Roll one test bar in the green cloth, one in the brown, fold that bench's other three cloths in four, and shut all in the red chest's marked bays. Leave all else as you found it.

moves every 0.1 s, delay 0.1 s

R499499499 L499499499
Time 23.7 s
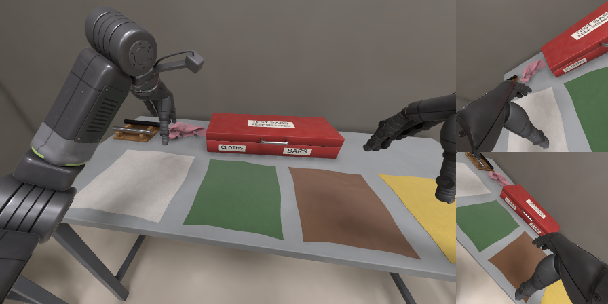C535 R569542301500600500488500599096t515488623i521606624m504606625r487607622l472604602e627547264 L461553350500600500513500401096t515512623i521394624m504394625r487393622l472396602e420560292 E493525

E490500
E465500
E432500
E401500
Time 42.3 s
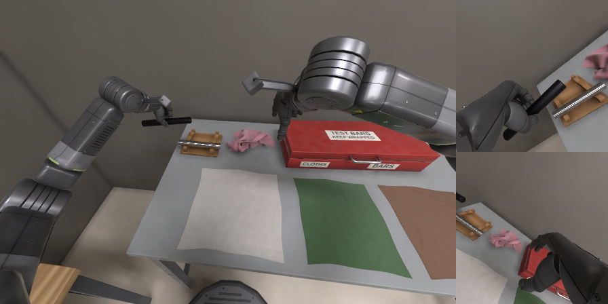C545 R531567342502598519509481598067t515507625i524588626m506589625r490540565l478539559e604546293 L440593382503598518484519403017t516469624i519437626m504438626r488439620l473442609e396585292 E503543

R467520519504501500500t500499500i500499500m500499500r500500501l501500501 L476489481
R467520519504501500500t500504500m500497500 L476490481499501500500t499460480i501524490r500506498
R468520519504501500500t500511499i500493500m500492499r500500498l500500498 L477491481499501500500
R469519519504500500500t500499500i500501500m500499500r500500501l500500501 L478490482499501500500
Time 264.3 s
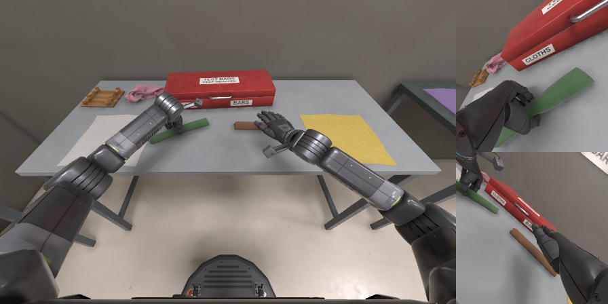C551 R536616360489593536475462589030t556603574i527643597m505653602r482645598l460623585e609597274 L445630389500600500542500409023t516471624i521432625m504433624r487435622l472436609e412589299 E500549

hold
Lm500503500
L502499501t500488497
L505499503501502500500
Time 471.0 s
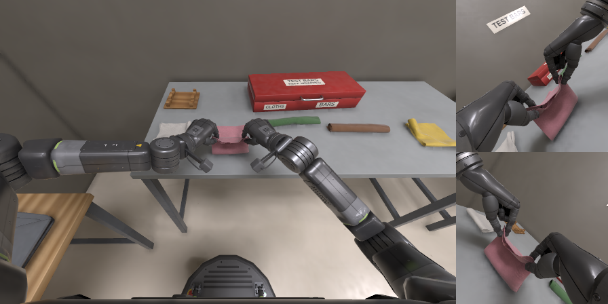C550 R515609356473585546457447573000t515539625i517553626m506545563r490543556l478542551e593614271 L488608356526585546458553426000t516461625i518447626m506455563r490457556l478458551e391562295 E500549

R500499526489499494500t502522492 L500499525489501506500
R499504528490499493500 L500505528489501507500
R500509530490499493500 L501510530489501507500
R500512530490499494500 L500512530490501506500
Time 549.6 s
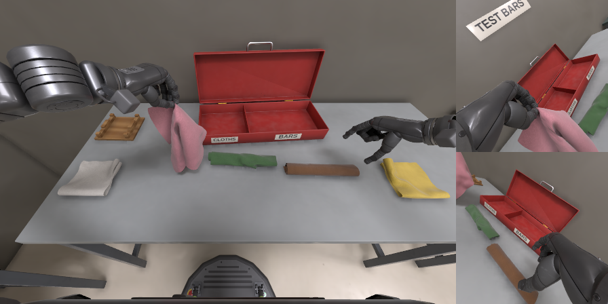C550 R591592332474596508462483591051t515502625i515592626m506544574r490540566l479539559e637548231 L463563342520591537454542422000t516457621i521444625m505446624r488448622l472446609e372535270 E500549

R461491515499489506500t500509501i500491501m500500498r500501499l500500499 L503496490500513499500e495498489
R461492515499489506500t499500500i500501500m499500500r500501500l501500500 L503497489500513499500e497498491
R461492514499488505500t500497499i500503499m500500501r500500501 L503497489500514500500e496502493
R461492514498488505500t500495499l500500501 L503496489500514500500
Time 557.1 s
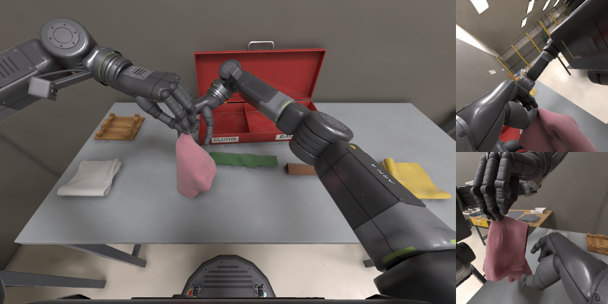C551 R476588331496569428403479486032t515515624i515579625m507544574r490540566l479539560e549567313 L476560315545588487415547525000t515456621i521444625m504446624r488448622l472446609e379547282 E500549

R504505479500496500500t500505500i500496500r500500499l500500499
R503505483t500502500i500498500r499500500l501500500
R501505488500499501500t500501500i500499500r499500500
R501505492t500507499i500494499m500500499r500500499l500500499
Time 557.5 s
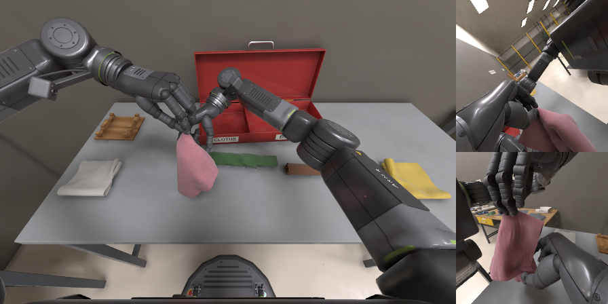C551 R477591324499569428404479482028t515518624i515576625m507544574r490540566l479539559e554571312 L476560315545588487415547525000t515456621i521444625m504445624r488448622l472446609e379547282 E500549

R500505496500500500500t500502500i500498500m500500501r501500500l499500500
R500504497t500504500i500496500m500500501l500500501
R501503498t500503500i500497500r500500501l501500501
Rt500506500i500494500
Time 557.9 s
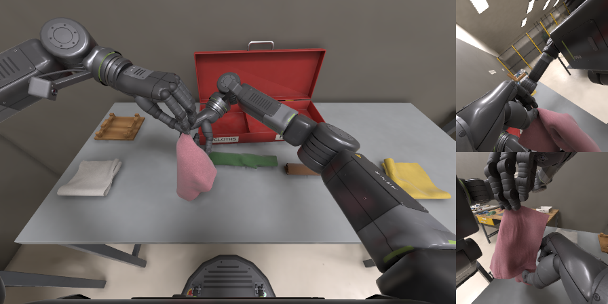C551 R477593322499569428404479481021t515522624i515572625m507544575r491540566l478539560e555573312 L476560315545588487415547525000t515456621i521444625m504445624r488448622l472446609e379547282 E500549

R501501499t500504500i500496500
Rt500505500i500495500
R501500498
Rt500506500i500494500
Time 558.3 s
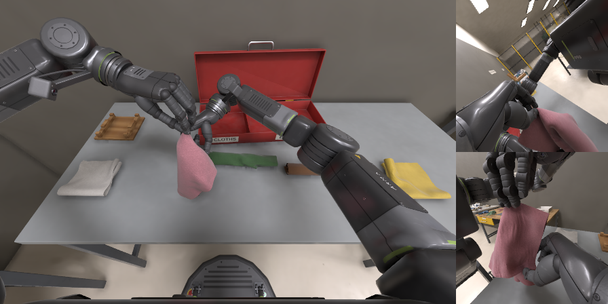C551 R477594322499569428404479481013t515528624i515566625m507544575r490540566l479539560e555574311 L476560315545588487415547525000t515456621i521444625m504445624r488448622l472446609e379547282 E500549

Rt500504500i500496500
R501499499t499504500i500496500
Rt499504500i500496500
Ri500496500
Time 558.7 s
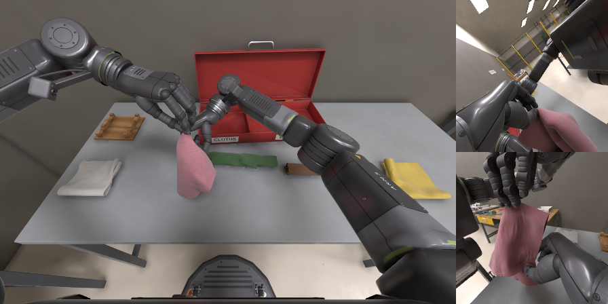C551 R477594322499569428404479481005t515533624i515561625m507544575r490540566l479539560e556574311 L476560315545588487415547525000t515456621i521444625m504445624r488448622l472446609e379547282 E500549

R501499499t500504500i500496500
Rt500504500i500496500
Rt500504500i500495500
Rt500504500i501495500
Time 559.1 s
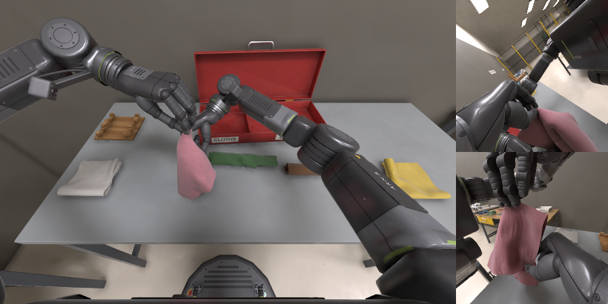C551 R477594322499569428404479481000t515537624i516556626m507544575r490540566l479539560e555574311 L476560315545588487415547525000t515456621i521444625m504445624r488448622l472446609e379547282 E500549

Rt500505500i501495500
Rt500506500i501494499
Rt500508499i501493498
Rt500509499i501492498
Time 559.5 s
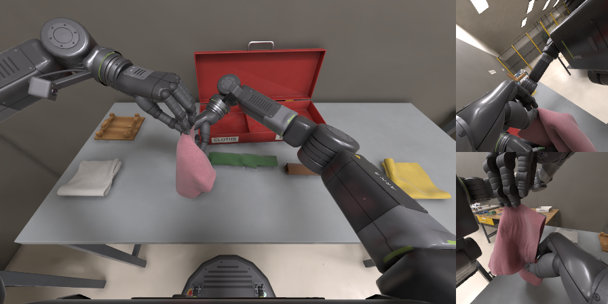C551 R477594322499569428404479481000t515538626i516554626m507544575r490540566l479539560e555574311 L476560315545588487415547525000t515456621i521444625m504445624r488448622l472446609e379547282 E500549

Rt501511496i502489496m500500499r500500499l500500499
Rt502518493i503481493m500500497r500500497l500500497 Lt502489496
Rt503527489i505474488
Rm500500497r500500497l501500497
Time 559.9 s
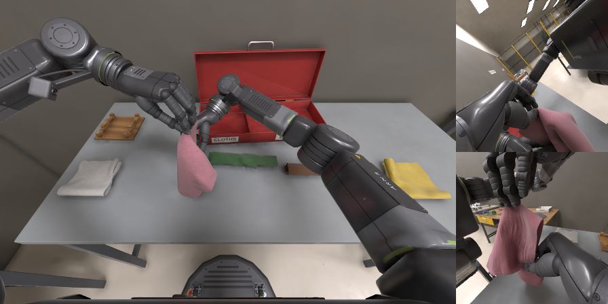C551 R477594322499569428404479481000t515538626i517552626m507544573r490540564l479539558e555574311 L476560315545588487415547525000t515456621i521444625m504445624r488448622l472446609e379547282 E500549

Rm500500497r500500497l501501497 Lm500503499l500501500
Ri505475489m500500497r500500497
Rm500500497r500500497l500500498 Lt502489495r500501500
R501498500501500500500m500500497r500500497l500500498 L501499498
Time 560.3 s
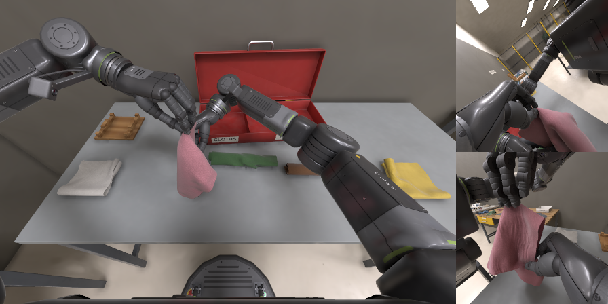C551 R477594322499569428404479481000t515540626i516553626m507544569r490540561l479540555e555574311 L476560315545588487415547525000t515456622i521444625m504445624r488448622l472447609e379547282 E500549

R502494503503502501500m500500497l500500498 L501499496
R503489507506504502500m500500497r500501498l500501498 L501499494
R503483511509506503500m500500497e513487502 L501500492500501500500
R504480513511508504500l500501499e516486503 L501501491500502500500
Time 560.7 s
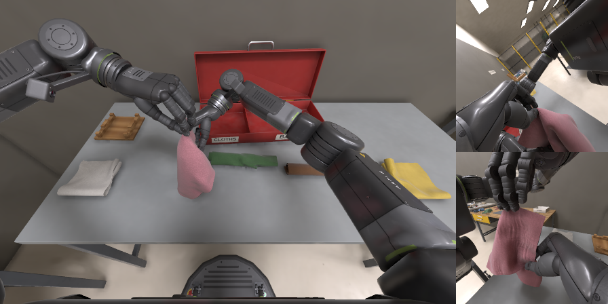C551 R477591325495573432404479484000t515539626i516552626m507544565r491540558l479540552e557573312 L476561314545588487415547525000t515456621i521444625m504445624r488449622l472447609e378547281 E500549

R504478513511509504500m500501498r499501499l500501499e518487502 L500502490500502500500
R504477512511509504500 L500503490500502500500
R504475511512509504500r500501499 L500503489500503500500
R504474509513510504500r500502499 L500504489500504500500
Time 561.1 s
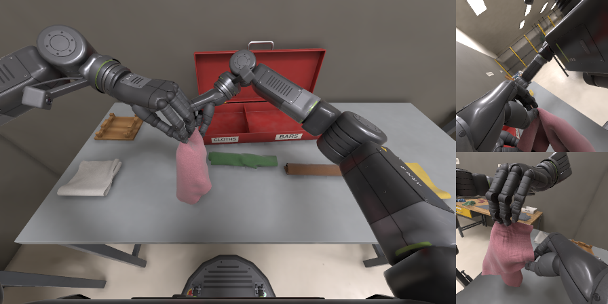C551 R477582331483583447403475492000t515539626i516552626m507545563r490541557l478542551e565567313 L475562310545588486416547528000t515456621i521444625m504445624r488449622l472447609e377548280 E500549

R505473508513510504500 L500505490500504500500
R505475507511509504500 L500505491500504500500
R504479505509508503500 L499505492
R502487503506505502500t503527490 L499503495500502501500
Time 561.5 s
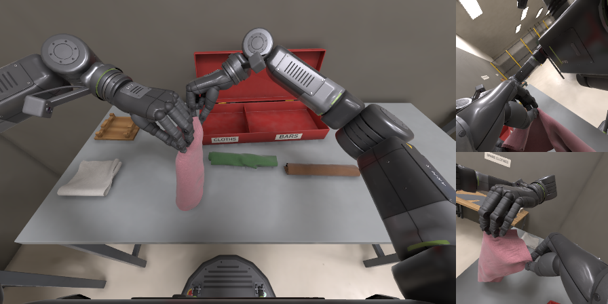C551 R479572336472590466404470501000t514539626i516552626m507545563r490543556l478542551e573562312 L475565306544588483418547533000t515456621i521444625m504445624r488449622l472447609e376549279 E500549

R501494500
hold
L502499499
R501499499
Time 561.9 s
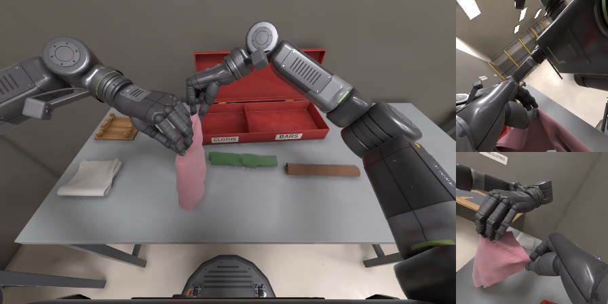C551 R479570337470591470405469503000t513539626i517552626m507545563r490543556l478542551e576561311 L474565305543589483418546534000t515456621i521444625m504445624r488449622l472447609e376550279 E500549

hold
hold
hold
hold
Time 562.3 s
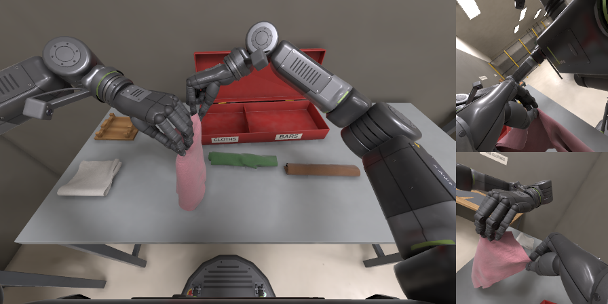C551 R479570337470591470405469503000t513539626i517551626m507545563r490543556l478542551e576561312 L474565305543589483418546534000t515456621i521444625m504445624r488449622l472447609e376550279 E500549

hold
hold
hold
hold
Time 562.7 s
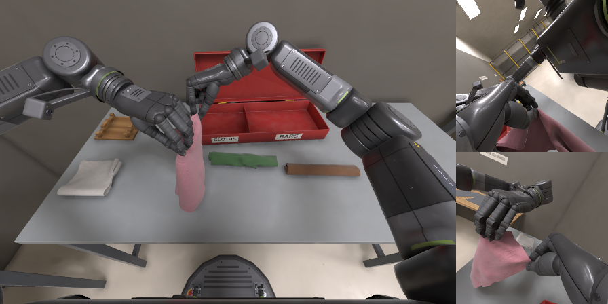C551 R479570337470590470405469503000t513539626i517551626m507545563r490543556l478542551e575561311 L474565305543589483418546534000t515456621i521444625m504445624r488449622l472447609e376550279 E500549

hold
hold
hold
hold
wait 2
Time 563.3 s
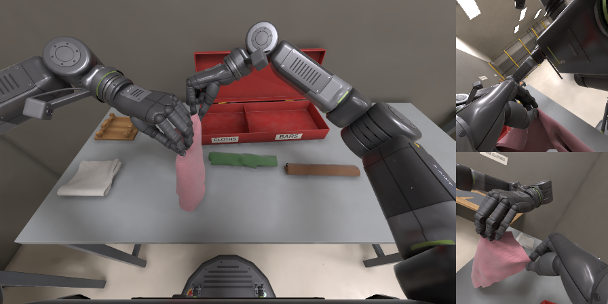C551 R479570337470590470405469503000t513539626i517551626m507545563r490543556l478542551e575561312 L474565305543589483418546534000t515456621i521444625m504445624r488449622l472447609e376550279 E500549

hold
Lt502489496
Lt501495499i499506498m500501500r499497500l500497500
Lt500505502i500499500m500496501r499492500l500494500
Lt500512503i500495500m500493501r500492499l500490500
Lt500513502i500494500m500493501r500492500l501493500
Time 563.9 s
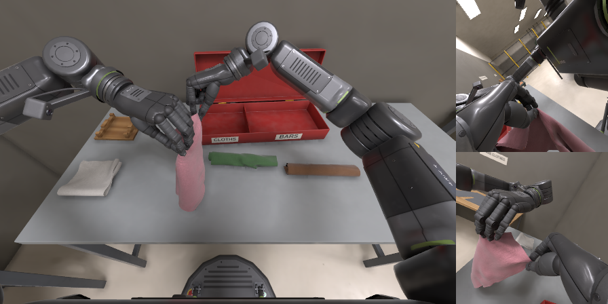C551 R479570337470590470405469503000t513539626i517551626m507545563r490543556l478542551e575561312 L474565305543589483418546534000t515457622i521443625m504444624r487446622l472444609e376550279 E500549

Lt500508501l500495500
Li500498500m500499500
hold
Lt500503500i500497500m500497500r500496500l500496500
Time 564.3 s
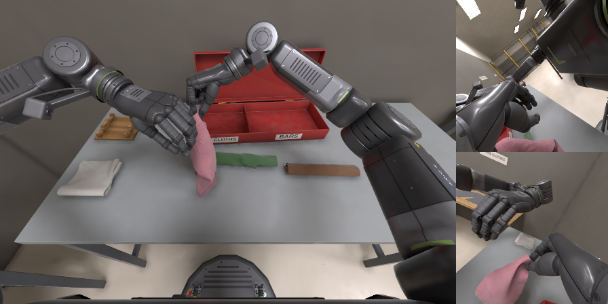C551 R479570337470590470405469503000t513539626i517551626m507545563r490543556l478542551e575561312 L474565305543589483418546534016t515469624i521438625m504438625r487438621l472436609e376550279 E500549

Lt500507500i500493500m500493500r500492500l500492500
hold
hold
hold
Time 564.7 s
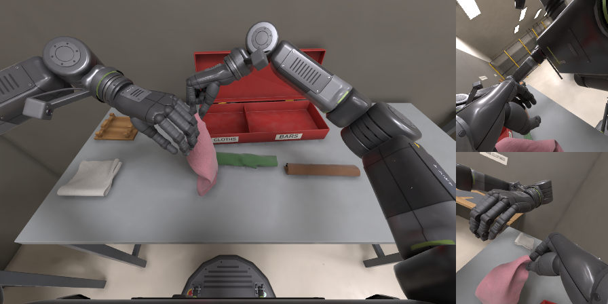C551 R479570337470590470405469503000t513539626i517551626m507545563r490543556l478542551e575561312 L474565305543589483418546534027t515474624i521432625m504432625r487431622l472429609e376550279 E500549

hold
R502498499 L500498498500499500500t500503500i500497500m500497500r500497500l500497500
R503496499501502501500 L497495498500498500500t500505500i500495500m500495500r500495500l500495500
R504494499502503501500e508495498 L493492497499496501500t500503500i500497500m500497500r500497500l500497500
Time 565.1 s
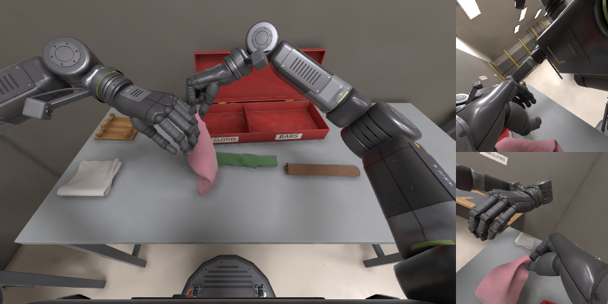C551 R479570337470590470405469503000t513539626i517551626m507545563r490543556l478542551e575561311 L474565305543589483418546533031t515476624i521430625m504430625r487430622l472428609e376550278 E500549

R505491498502504501500 L488489496498494502500t500507500i500494500m500493500r500494500l501494500
R507488498503506501500 L485487496497492503500t500503500i500497500m500497500r500497500l501497500
R508488498504507501500 L483489497496491503500t500507500i500493500m500493500r500493500l500493500
R508488498504508502500 L483491498496491503500t500508500i500492500m500492500r500492500l500495500
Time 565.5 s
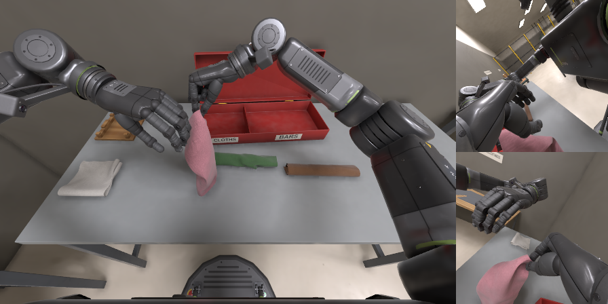C550 R480567337467591475406468508000t513539626i517551626m507545563r490543556l478542551e580559310 L469562304542589484414545524044t515482624i521424625m504423625r487423622l473421609e373548273 E500549

R507488498504508502500 L484495499496490503500l500495500
R507488498504508502500 L485498501495490503500l500496500
R507488498504510502500 L485500503494489503500m500499500e493497484
R508489498504511501500 L484500505494488503500
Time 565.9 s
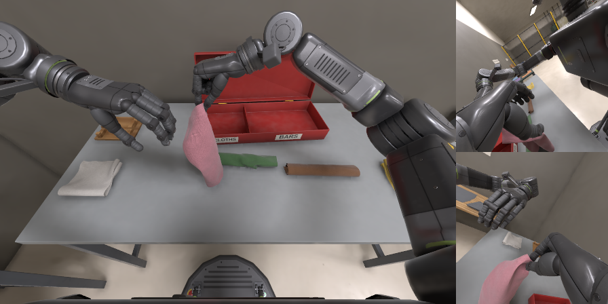C550 R483562337462591485408465517000t512539626i517551626m507545563r490543556l478542551e587557308 L461559305541590484410543508059t515490624i521416625m504416625r487416622l472414609e369548265 E500549

R508489498505511501500 L484500506494487503500
R508488499505512501500 L484501508493487502500
R507488500505514501500 L485500509492486502500
R507489500505514500500 L485501510492485501500
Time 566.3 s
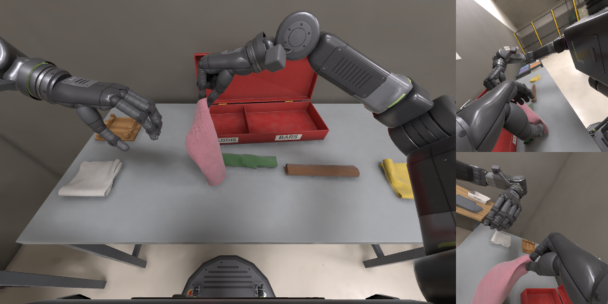C550 R486558338459591498413462530000t513539626i517551626m507545563r490543556l478542551e594553305 L454561308541590483409539487060t515490624i521416625m504416625r487415622l472413609e366548258 E500549

R507489499505514500500e513482492 L485501511492485501500
R507489499505514500500 L486501511492485500500
R507489499505514499500 L489501510492485499500
R507490499505513499500 L490501511492486499500
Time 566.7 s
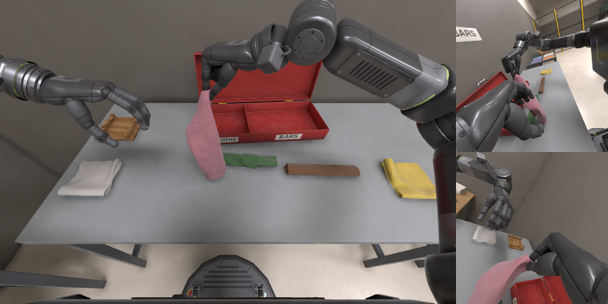C550 R488553338460591514421458545000t512539626i517551626m507545563r490543556l478542551e599545302 L447561313545587481415535461060t515490624i521416625m504416625r487415622l472413609e364549253 E500549

R506491500504513499500 L492502511493486499500
R505491501504512499500 L495502510494486499500
R504491501504512498500 L497502510494485498500
R504491501503513498500 L498502510494485497500
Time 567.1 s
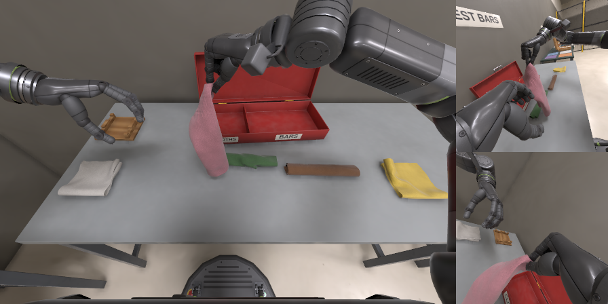C550 R491549339466590527430456557000t512539626i517551626m507545563r490543556l478542551e599539301 L443562318550584482426531440060t515490624i521416625m504416625r487415622l472413609e364549249 E500549

R505491502503514498500 L498502511494484497500
R505492502504514498500 L498503512494483497500
R504492503504514497500e490483502 L498504513494483496500
R504491504503514497500 L498504513494483495500
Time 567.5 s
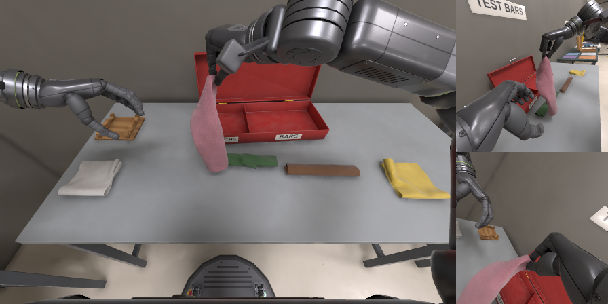C550 R492546341475589538442455568000t512539626i517551626m507545563r490543556l478542551e596534302 L442563323558580487444528422060t515490624i521416625m504416625r487415622l472413609e363550246 E500549

R504491504503513498500 L499503513495483495500
R504493504503513498500 L499503513496483495500
R504493504502512497500 L499503512497485495500
R503493504502511497500 L499503510497486495500
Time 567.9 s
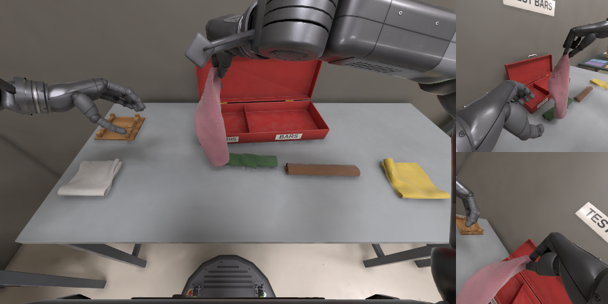C550 R494543343487588546455454576000t512539626i517551626m507545563r490543556l478542551e590527303 L441565330567575497468524408060t515490624i521416625m504416625r487415622l472413609e363551243 E500549

R503495503502509498500 L500503508497488496500
R502496502501508498500 L501502507498490497500
R502496501501506499500 L501501505499493498500
R502498501501503499500 L501501503500496499500
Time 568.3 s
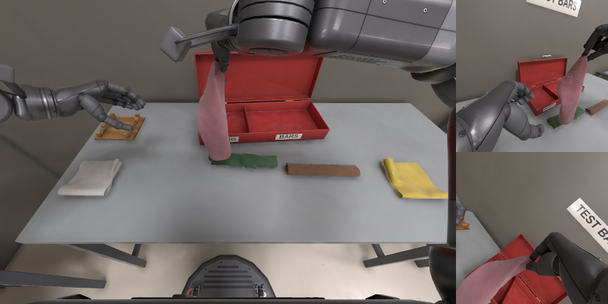C550 R495541345497587549465453581000t512539626i517551626m507545563r490543556l478542551e585523304 L441566334571570506487522403060t515490624i521416625m504416625r487415622l472413609e363551242 E500549

R502499500 L501500501
hold
hold
hold
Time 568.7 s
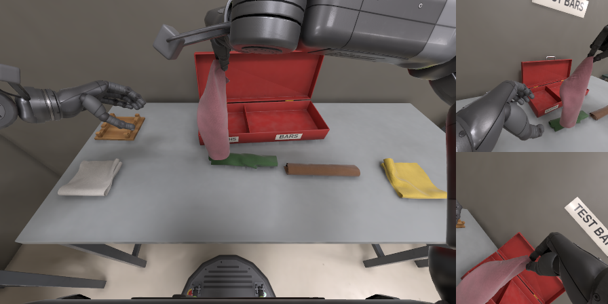C550 R496540346499587550466453582000t512539626i517551626m507545563r490543556l478542551e584522304 L441567335572569509491522403060t515490624i521416625m504416625r487415622l472413609e362551242 E500549

Li500499500
Lt500504501i499495501m500507498r500503500
Lt500511501i497488501m500526486r501521493l502511500
Lt500517499i495483499m501535468r502538476l505535492
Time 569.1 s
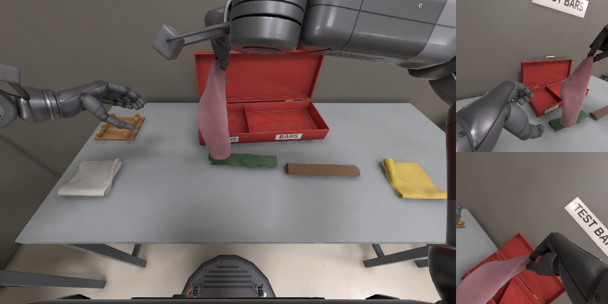C550 R496540345499587550466453581000t512539626i517551626m507545563r490543556l478542551e584522304 L441567335571569509491522403061t515491625i521414626m504417625r487416622l472413609e362551242 E500549

Lt500517498i495485498m502530457r502538453l507547467
Lm502514466r500521456l504532454
Lm501504483r501506476l501511464
Ll500500485
